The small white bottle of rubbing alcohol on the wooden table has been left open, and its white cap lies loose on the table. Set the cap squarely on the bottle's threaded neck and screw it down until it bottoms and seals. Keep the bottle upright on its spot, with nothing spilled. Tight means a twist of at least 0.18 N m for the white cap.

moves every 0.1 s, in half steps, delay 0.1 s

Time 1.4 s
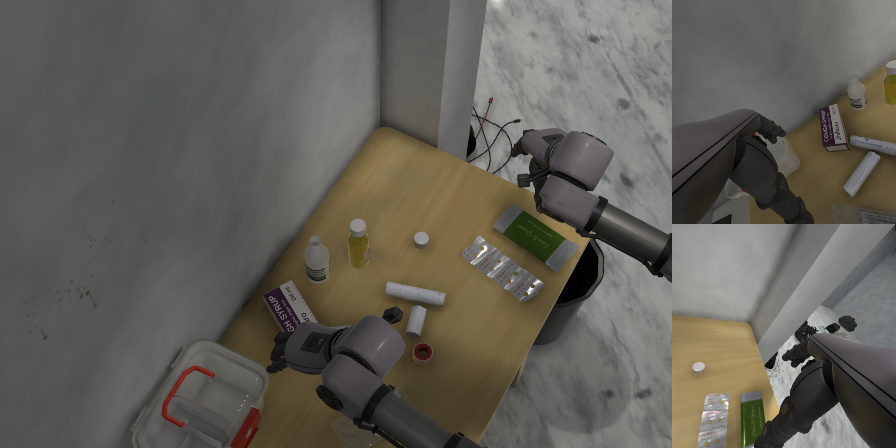C557 R573836483498600501481498598096t515488623i526605624m505606625r484606622l460602603e641799406 L483846403500600500585500448096t515512623i526395624m505394625r484394622l460398603e554788326

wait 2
Lr501511501l501502501
Lr504542494l505524507
Lr505563467l511553495
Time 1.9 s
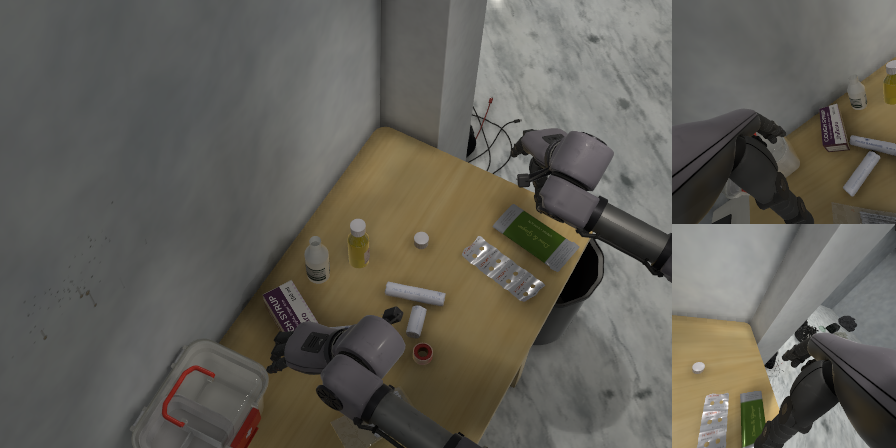C557 R573836483498600501481498598096t515488623i526605624m505606625r484606622l460602603e641799406 L483846403500600500585500448096t515512623i526395624m505394625r484396622l460399603e554788326

Lr504551447l512560467
Lr501523457l507539454
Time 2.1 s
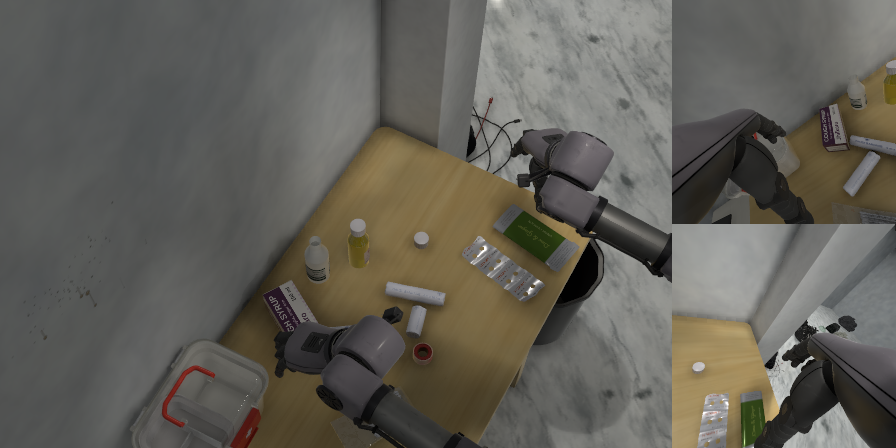C557 R573836483498600501481498598096t515488623i526605624m505606625r484606622l460602603e641799406 L483846403500600500585500448096t515512623i526395624m505394625r488437614l466425610e554788326

Lr500504479l502511465
Lr500501493l499499485
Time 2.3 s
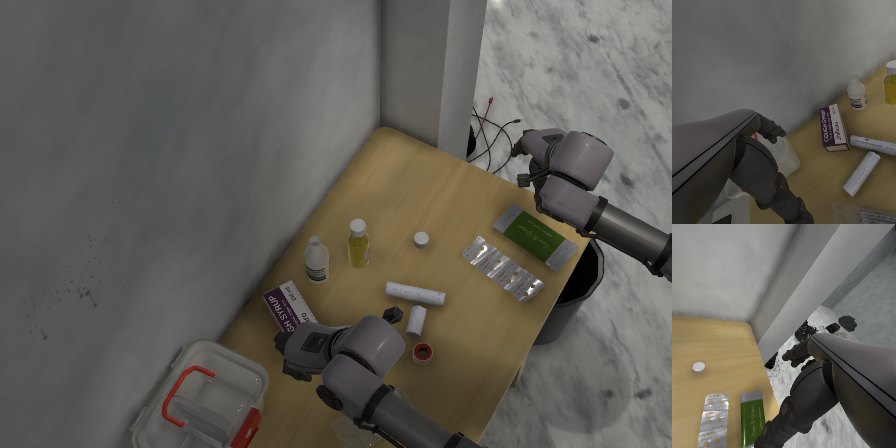C557 R573836483498600501481498598096t515488623i526605624m505606625r484606622l460602603e641799406 L483846403500600500585500448096t515512623i526395624m505394625r489460575l473463577e554788326

Lr500500495l500499494
Ll500500496
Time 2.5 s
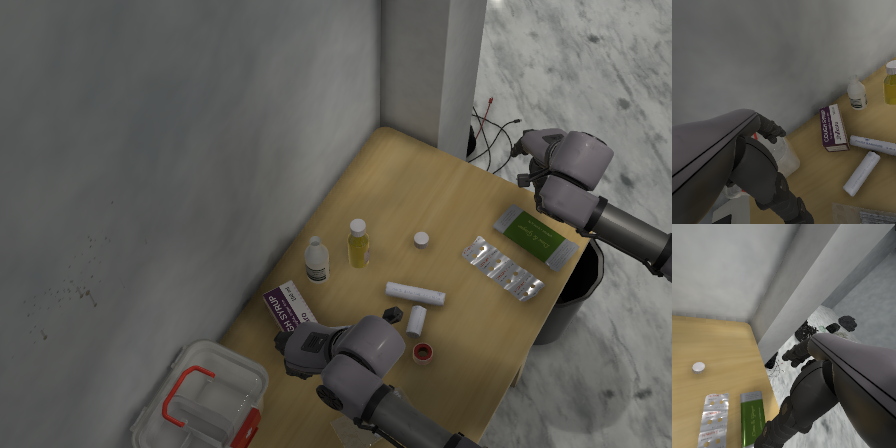C557 R573836483498600501481498598096t515488623i526605624m505606625r484606622l460602603e641799406 L483846403500600500585500448096t515512623i526395624m505394625r489461570l473463563e554788326

Rr501490501l500498501
Rr504458494l505476507
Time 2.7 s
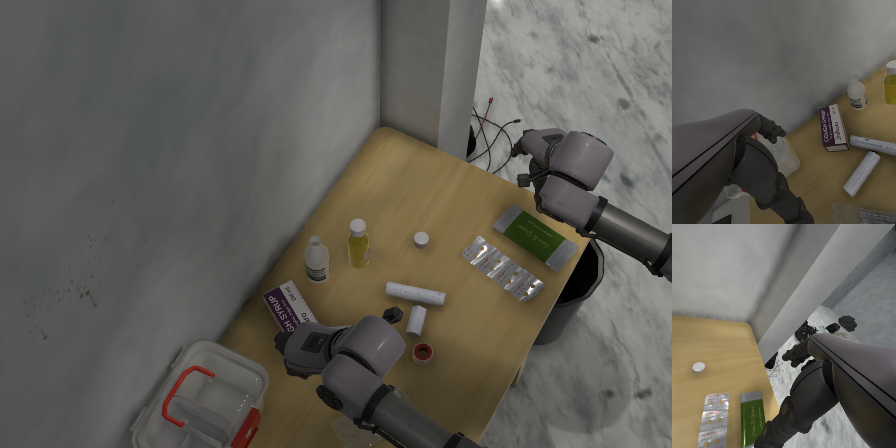C557 R573836483498600501481498598096t515488623i526605624m505606625r484606622l460602603e641799406 L483846403500600500585500448096t515512623i526395624m505394625r489460567l473462561e554788326

Rr505437467l511447495
Rr504448447l512439467
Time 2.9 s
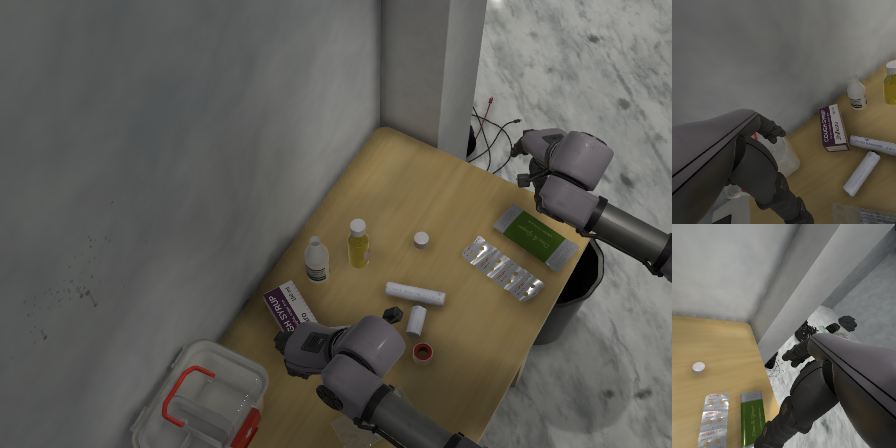C557 R573836483498600501481498598096t515488623i526605624m505606625r485591623l462596606e641799406 L483846403500600500585500448096t515512623i526395624m505394625r489460567l473463559e554788326

Rr501477457l507461453
Rr500496479l502489465
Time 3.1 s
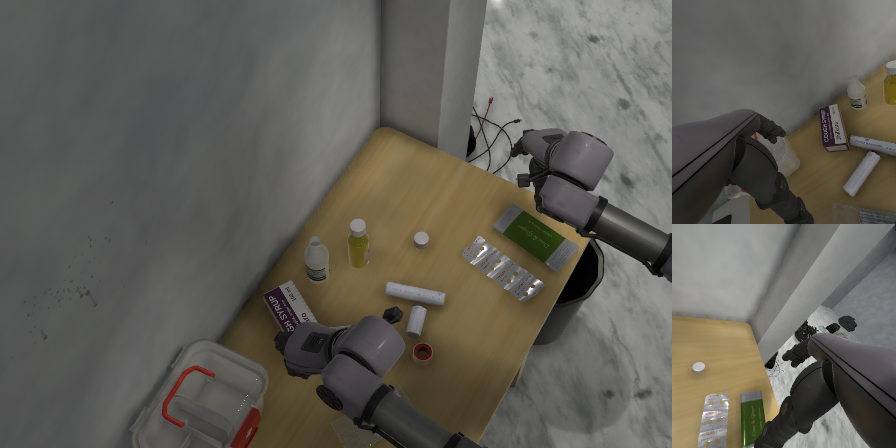C557 R573836483498600501481498598096t515488623i526605624m505606625r489543591l471549598e641799406 L483846403500600500585500448096t515512623i526395624m505394625r489460567l473463559e554788326

Rr500499493l499502485
Rr500500495l500501494
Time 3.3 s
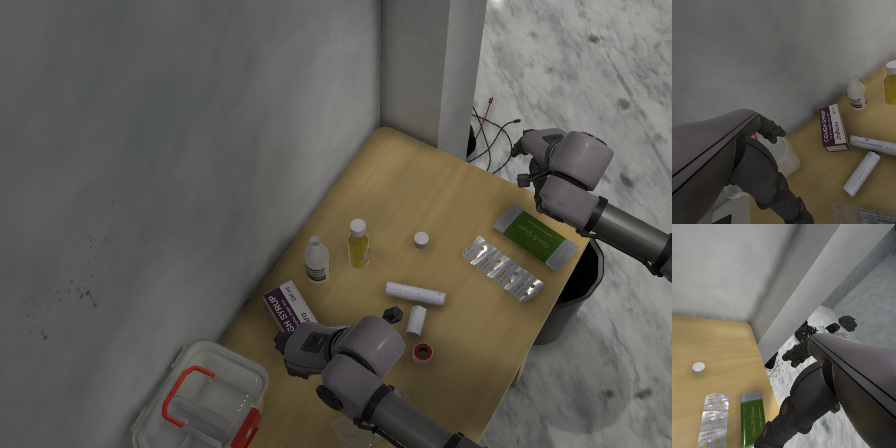C557 R573836483498600501481498598096t515488623i526605624m505606625r489540572l473536566e641799406 L483846403500600500585500448096t515512623i526395624m505394625r489460567l473463559e554788326

R498498499500496500500t500503501i500497501m500496500r500501496 L488494503504494506500t500497501i500503501m500504500
R495492496502488501500t500507501i499493501m500493500 L468482508509486515500t500493501i499507501m500507500
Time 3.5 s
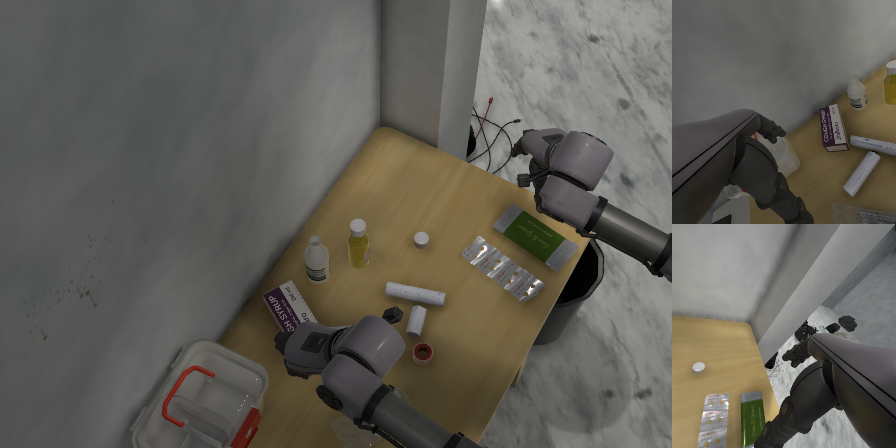C557 R573836483498600501481498598096t515488623i526605624m505606625r489539568l473538562e641799406 L483846403500600500585500448096t515512623i526395624m505394625r489460567l473463559e554788326

R491488492504480500500t500510501i499490501m500490500 L454472511513480521500t500490501i499510501m500510500
R487486490505476498500t500511501i499490500m500489500 L447466512517478522500t500494501i499510500m500510500
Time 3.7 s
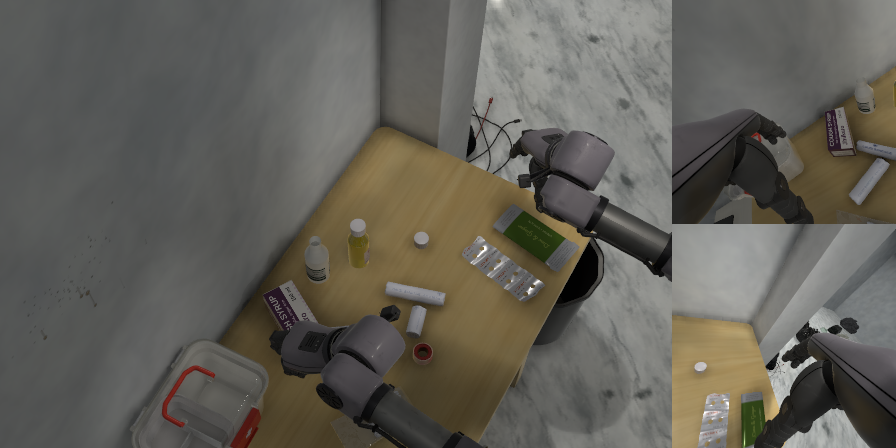C557 R572835483498600502477498597096t515491624i526602626m505603625r489540566l473537560e641799406 L480844404495600503588506452096t515509624i526398626m505397625r489460567l473463559e554788327

R486484487505472498500t500510500i499490500m500489500 L444462513522480525500t500495500i500503500m500505500
R485482489504472500500t500511500i499490500m500489500 L447458517522482525500t500499500i500499500m500501500
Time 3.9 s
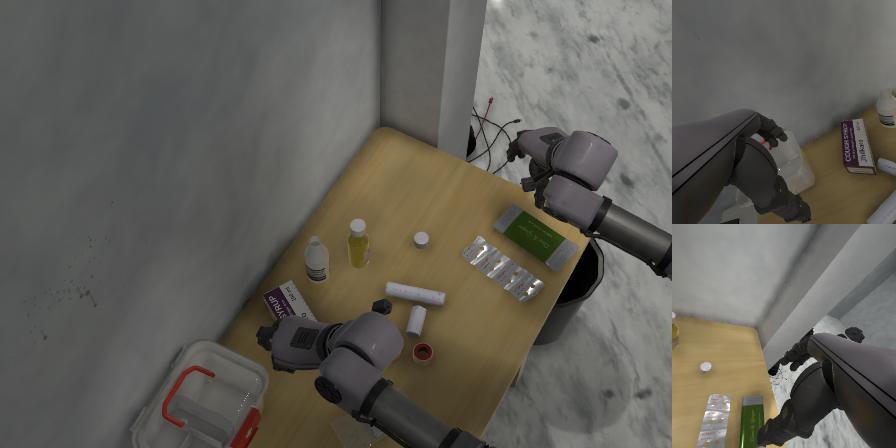C557 R571834482498600504469496595082t515498624i525595626m505596625r489540566l473537560e642800405 L474841406487599508590515460084t515503624i525405626m505404625r489460567l473463559e553787327

R485482489504472500500t500511500i499489500m500489500 L451454518523484527500t500489501i500503501m500504500r500500498l500500499
R485482489504470500500t500502500i500501500m500498500 L454446522525486528500t499500500i500501500m500502500r500500499l500500501
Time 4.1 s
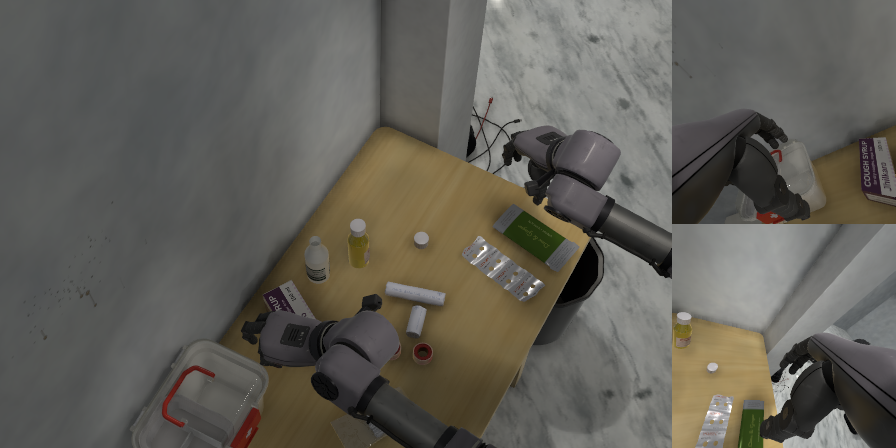C557 R569832480498600505459494591069t515504625i524588626m505589625r489540566l473537560e643800405 L468836407478596514591526467081t515501625i525405626m505406625r489460567l473463559e552786328

R486482487506470500500t500510500i500497500m500495500r500500499l500500499 L458444521528488527500t500499500i500499500m500501500l500500501
R488482488506472500500t500500499m500498500r500500499l500501500 L462442523528492525500t500488500i500504500m500506500r500500499l500500499
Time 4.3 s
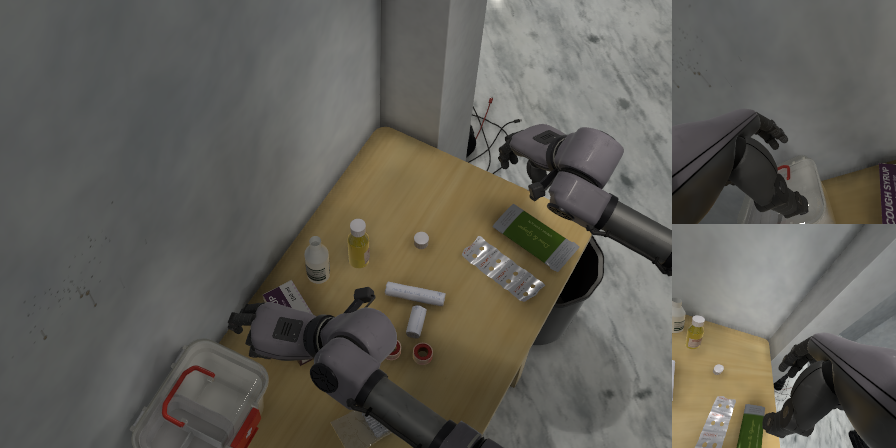C557 R568830479498600507450493586059t515509625i524584626m505584625r489540566l473537560e644799405 L462831410467592521589538475074t515497625i525408626m505408625r489460565l473463559e552785329

R485482489505472498500t500503500i500497500m500495500r500499500 L466440525531496524500t500501499i500499499m500499500r500500501l500500499
R485482489505470498500t500501500i500496500r500500501 L469436528531500524500t500499500i500500499m500501500
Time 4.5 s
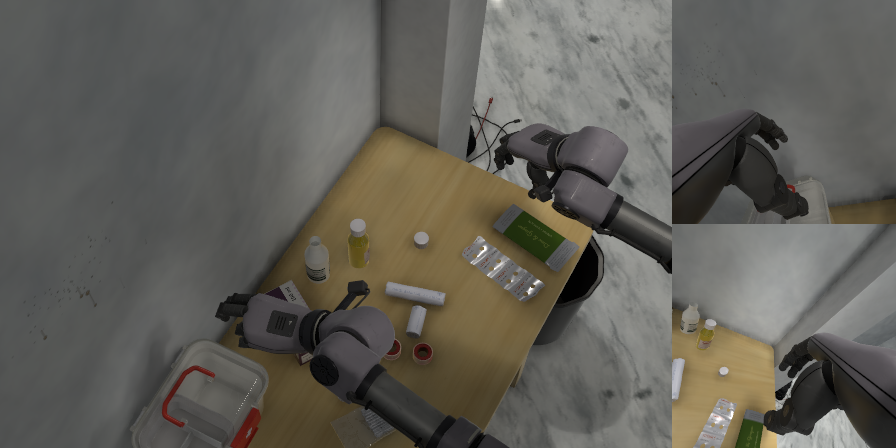C557 R566828478497600509441491580055t515513625i524583626m505582625r489540566l473537559e645799405 L458825412458586529586548482074t515497625i525407626m505409625r489460565l473463560e552785330

R485482489504470500500t500511499i500496499m500495499r500500499l500500499 L477436529531502524500t500507499i500499499m500497500l500500501
R488482488504472500500t501523496i499489498m500490497r500500497l500500497 L482434532532506522500
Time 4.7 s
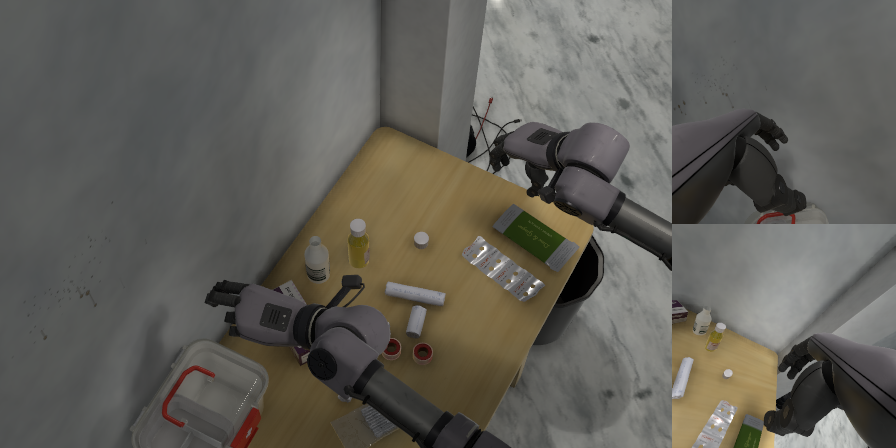C557 R565826477497599511432490573054t515512624i524582626m505580625r489540566l473538560e646799406 L454817416451578539582557488072t515495625i525407625m505409625r489460566l473463559e551784331

R486482487504472500500t500499500i500499500m500501500r500500501l500499500 L488432534533510520500
R486482487504472500500m500503501r500500501 L492432534531514520500m500499500
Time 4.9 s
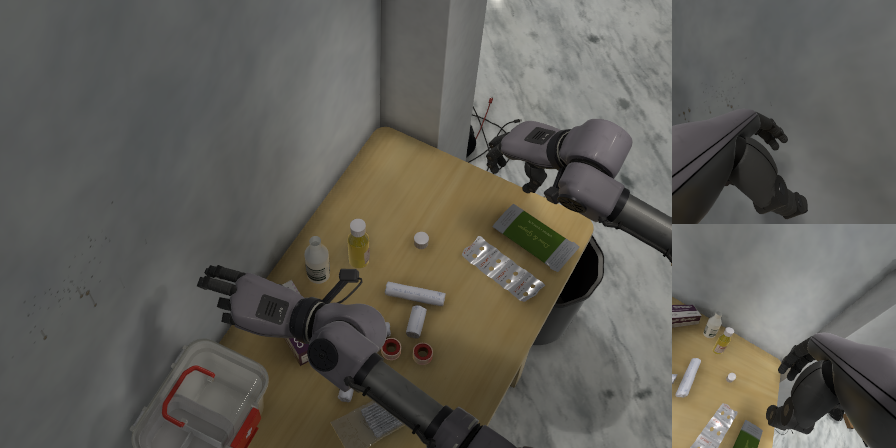C557 R563824476496599512425489565039t515522623i523577625m505576624r489540565l473538558e647799407 L452810419446569548577564494075t515498624i525408625m505409625r489460566l473463559e550783332

R487482490504472500500 L502436536528518516500
R487482490505470498500 L508438538529524514500
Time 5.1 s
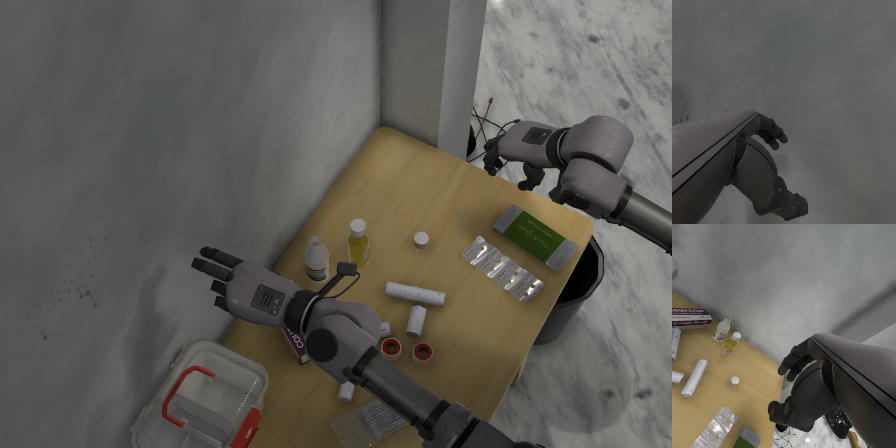C557 R562822475495599514419488557043t515519624i523578625m505578625r489540566l473537559e647798408 L451803423444559558572570498076t515499624i525408625m505408625r489460566l473463560e550782333

R485482489504470500500m500501500 L512440538528526512500
R485482489504472500500 L519446536525530508500
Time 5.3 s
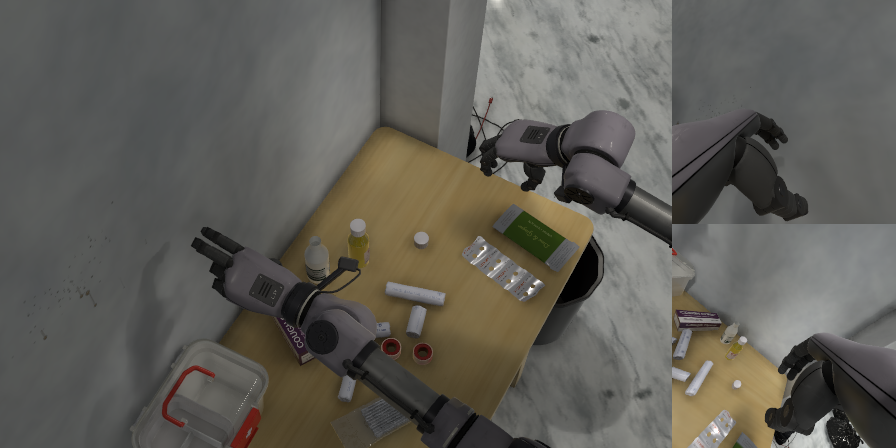C557 R560821474494599515413487548049t515515624i523579626m505579625r489540566l473537559e648798410 L452796428446550568568574499076t515499624i525408625m505408625r489460566l473463560e549780334

R489484491504476500500 L521458533520526504500
R491488492503480499500 L517470522513522501500e503490514
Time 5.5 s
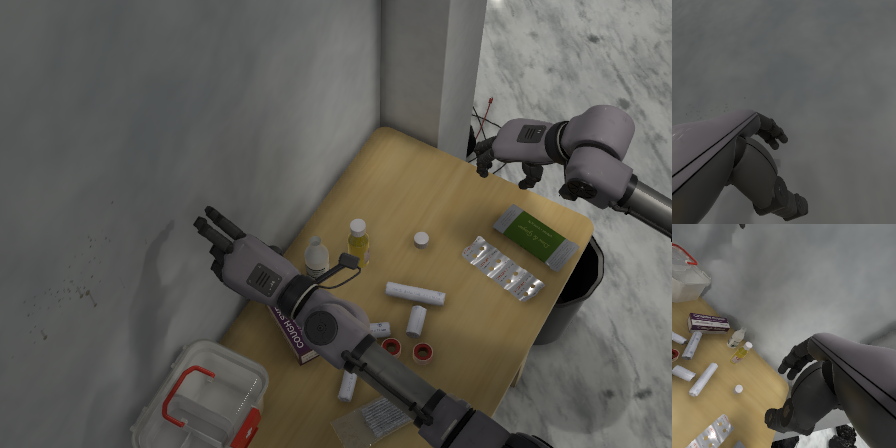C557 R559819473493598516409487539050t515514624i523579626m505579625r489540566l473537559e648797412 L454790432453542577565576499076t515499624i525408625m505408625r489460566l473463560e548779335

R492492494502484501500 L515478517509518499500e509492515
R494492498502486501500 L517480516507518499500
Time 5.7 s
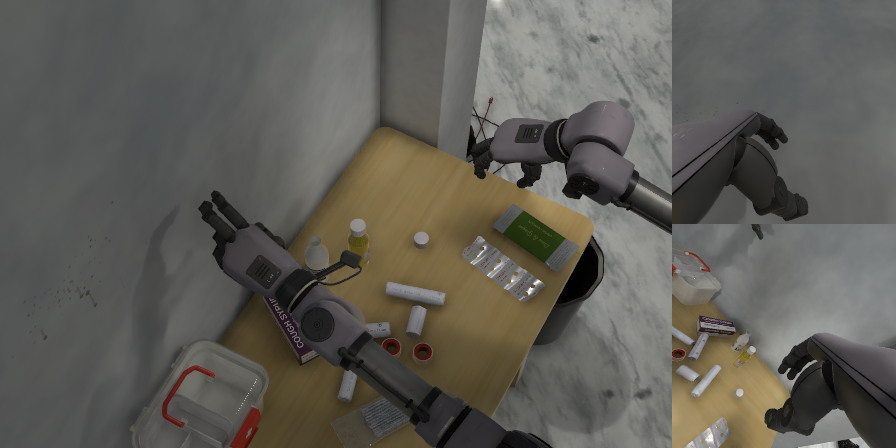C557 R557817471492598517406487531050t515514624i523579626m505580625r489540566l473537559e648797413 L456786435459538583564576497076t515499624i525408625m505408625r489460566l473463560e547778336

R492490494503486499500 L519482517507520499500
R489486491504480500500 L527478524506526496500
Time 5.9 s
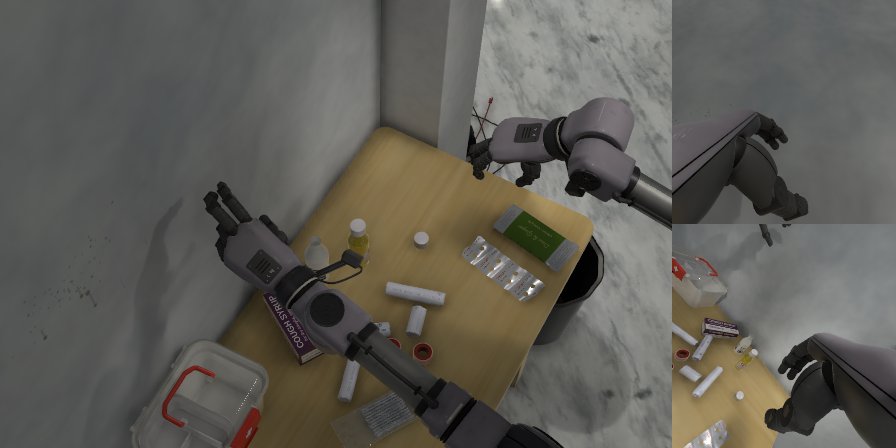C557 R557817471491598517405486526050t515514624i523579626m505580625r489540566l473537559e648796414 L458784437465536586565576495076t515499624i525408625m505408625r489460566l473463560e548778337

R488484488504474500500 L531480528504532491500
R487482490505470498500 L538482529501536487500
